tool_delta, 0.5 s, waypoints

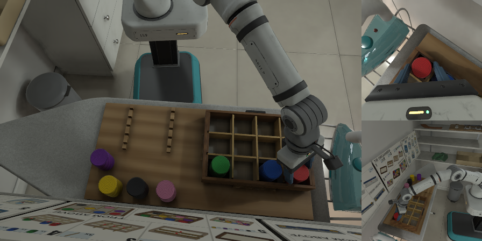R 300 689 140, 25 90 -35, -82 0 -58, 61. Base. Camera 1649, -3 92 39, 100 3 0

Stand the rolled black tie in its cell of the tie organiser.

R495509453499500502508 B500500500
